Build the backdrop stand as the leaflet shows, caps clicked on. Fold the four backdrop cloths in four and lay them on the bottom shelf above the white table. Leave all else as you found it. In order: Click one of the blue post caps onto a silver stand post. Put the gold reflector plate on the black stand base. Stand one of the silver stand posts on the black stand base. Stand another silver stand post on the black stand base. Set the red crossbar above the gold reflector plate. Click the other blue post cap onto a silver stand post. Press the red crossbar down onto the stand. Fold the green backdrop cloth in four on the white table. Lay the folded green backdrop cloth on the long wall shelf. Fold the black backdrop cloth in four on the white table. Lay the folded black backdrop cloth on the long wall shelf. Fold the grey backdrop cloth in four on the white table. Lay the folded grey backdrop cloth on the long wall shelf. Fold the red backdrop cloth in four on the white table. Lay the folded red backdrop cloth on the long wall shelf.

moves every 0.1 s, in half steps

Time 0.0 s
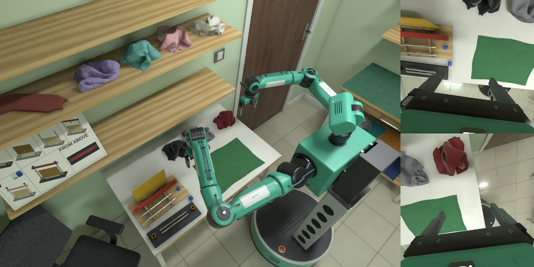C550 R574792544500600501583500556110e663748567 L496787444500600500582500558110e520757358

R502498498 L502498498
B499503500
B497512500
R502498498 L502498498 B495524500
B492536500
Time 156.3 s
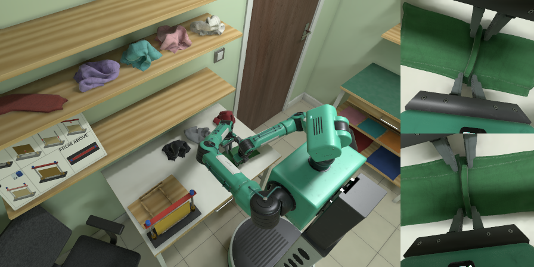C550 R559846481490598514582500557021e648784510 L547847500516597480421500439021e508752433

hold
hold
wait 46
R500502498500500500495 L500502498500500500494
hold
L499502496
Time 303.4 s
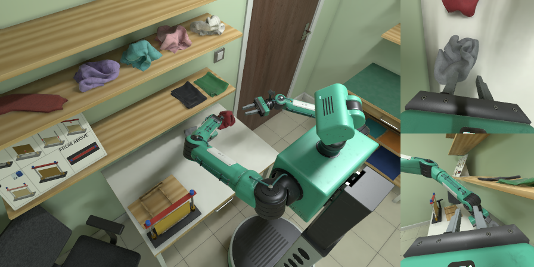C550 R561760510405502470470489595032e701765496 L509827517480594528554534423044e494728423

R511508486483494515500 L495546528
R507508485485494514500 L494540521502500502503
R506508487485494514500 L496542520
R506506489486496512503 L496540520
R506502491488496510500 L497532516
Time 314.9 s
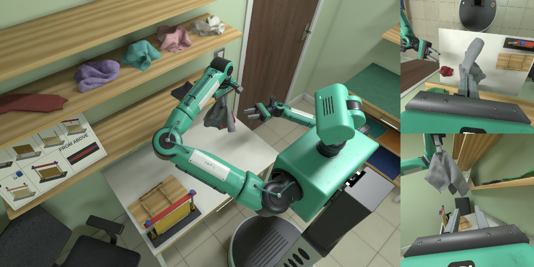C550 R563762506407483467466500594036e698778484 L527706467512599508419514444002e472675388

hold
hold
hold
hold
hold
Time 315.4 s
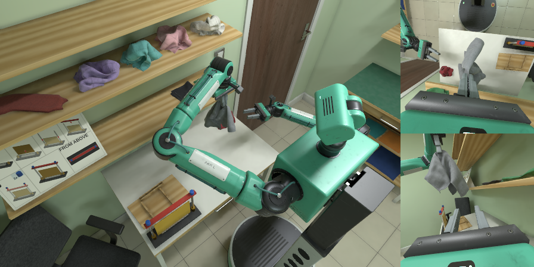C550 R563762506407483467466500594036e698778484 L527706467512599508419514443002e472675388

hold
hold
hold
R490498490498502502500 L501498496500496500500
R479496482493506505500 L502498498500490500500
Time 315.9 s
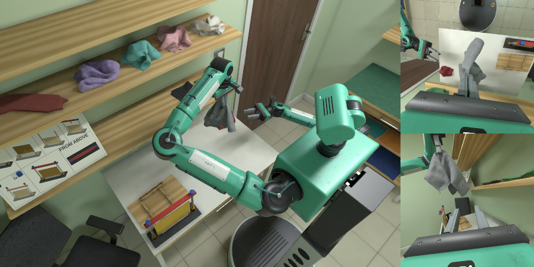C550 R562762506407482467466501594036e697778484 L527706467512599508419514443002e472675388

R467496472489512506500 L504498499500484500500
R457494466486516508497 L506498499502480500500
R452494463486518510500 L509498497502478500500
R452496463486516510500 L508498499500478500500
R452496463484516509500 L506500499500478500500
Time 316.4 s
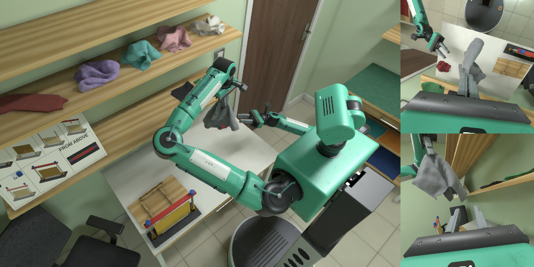C550 R552762499406473480477509597033e690788475 L528706467510599510429514431002e472673388

R453494465484518509500 L506500501500478500500e504488501
R454496463484518509500 L508498499500478500500
R454496461484516507500 L508496499500478500500
R454496463484516507500 L508498499500476500500
R453496465486518510497 L508498501500476500500
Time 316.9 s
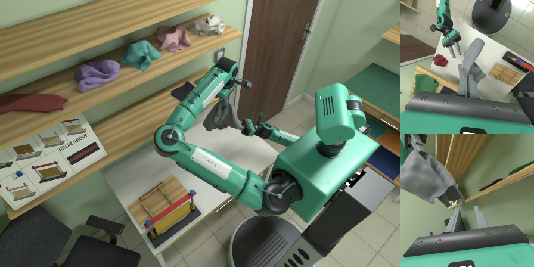C550 R540761490406465499490522597033e677798459 L529706468508599512445514418002e473670389

R453498465486518510500 L508500501502478500500
R455498465484516507500 L506498499502478500500
R465496471487512506500 L507498497500482500500
R476498477491510506500 L506498499500486500500
R490498490
